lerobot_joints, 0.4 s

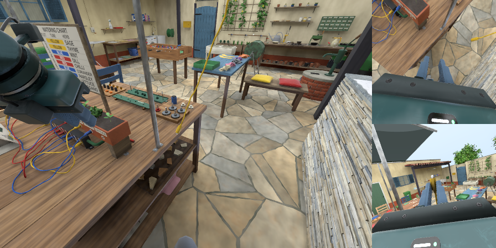R joints 149 18 -96 38 92 -36 20, 556 -174 973, 92 23 30, 24 -97 0, 13. L joints 132 62 -93 133 -81 92 -110, 370 218 410, 51 0 -86, -1 -100 0, 25. Torso joints 486. Base. Head 0 35. Camera 115 0 581, 82 0 -58, 0 -100 0
{"right_j1.pos": 149.4, "right_j2.pos": 18.1, "right_j3.pos": -95.5, "right_j4.pos": 38.1, "right_j5.pos": 91.5, "right_j6.pos": -36.4, "right_j7.pos": 19.5, "right_grip.pos": 12, "left_j1.pos": 131.9, "left_j2.pos": 62.2, "left_j3.pos": -92.6, "left_j4.pos": 132.9, "left_j5.pos": -80.9, "left_j6.pos": 91.9, "left_j7.pos": -109.7, "left_grip.pos": 23, "t1.pos": 485.7, "forward.pos": 0.0, "left.pos": 0.0, "turn_left.pos": 0.0, "pan.pos": -0.1, "tilt.pos": 35.4}

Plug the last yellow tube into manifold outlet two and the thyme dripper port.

{"right_j1.pos": 149.5, "right_j2.pos": 18.1, "right_j3.pos": -95.6, "right_j4.pos": 38.3, "right_j5.pos": 91.4, "right_j6.pos": -36.4, "right_j7.pos": 19.8, "right_grip.pos": 0, "left_j1.pos": 132.0, "left_j2.pos": 62.4, "left_j3.pos": -92.6, "left_j4.pos": 133.0, "left_j5.pos": -80.8, "left_j6.pos": 91.9, "left_j7.pos": -109.7, "left_grip.pos": 23, "t1.pos": 485.7, "forward.pos": -0.7, "left.pos": 1.2, "turn_left.pos": -0.3, "pan.pos": -0.2, "tilt.pos": 35.4}
